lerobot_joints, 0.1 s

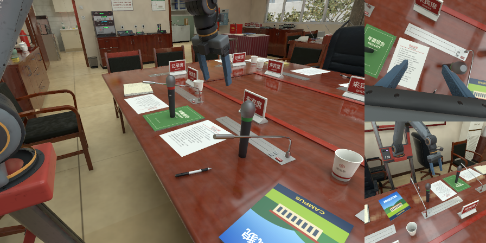R joints -17 22 97 1 40 0, 691 198 296, 33 11 -94, 29 -96 -1, 96. Torso joints 631. Camera 236 -460 516, 37 81 -45, 90 -43 -3
{"j1.pos": -16.8, "j2.pos": 22.4, "j3.pos": 97.2, "j4.pos": 0.8, "j5.pos": 40.4, "j6.pos": -0.3, "grip.pos": 75, "t1.pos": 631.0}

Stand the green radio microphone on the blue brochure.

{"j1.pos": -12.6, "j2.pos": 22.6, "j3.pos": 97.4, "j4.pos": 0.1, "j5.pos": 40.3, "j6.pos": 0.4, "grip.pos": 75, "t1.pos": 631.0}
